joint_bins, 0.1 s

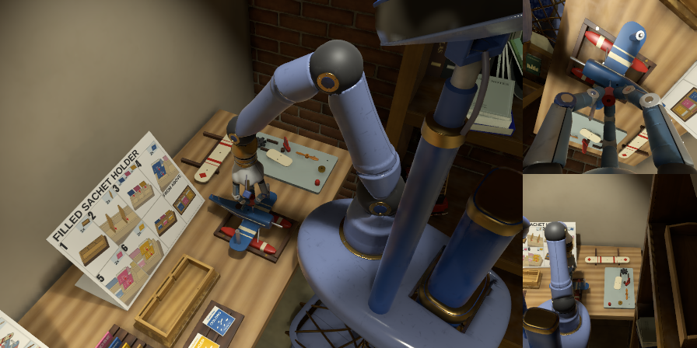R joints -29 17 -13 127 7 39 -2, 383 108 158, -4 0 -100, 97 22 -4, 14, tips 0 -17 147, 13 7 146, -12 6 146. Torso joints 574. Base. Camera -171 614 1075, 48 -48 -74, -74 -67 -5

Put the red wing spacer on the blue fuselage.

128 129 128 128 128 127 128 0 128 128 128 128 128 128 128 128 128 128 128 128 128
